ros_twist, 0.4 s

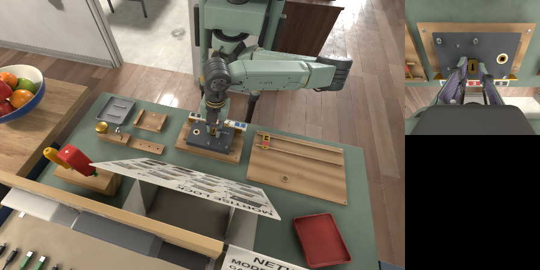R 517 17 69, 0 0 -100, 0 -100 0, 22. Base. Camera 931 109 687, -51 -17 -84, -28 96 -2

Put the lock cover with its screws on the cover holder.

twist: {linear: {x: 0.000, y: 0.000, z: 0.000}, angular: {x: 0.00, y: 0.00, z: 0.00}}
gripper: {position: 0.009}
cmd_vel: {linear: {x: 0.000, y: 0.000}, angular: {z: 0.000}}
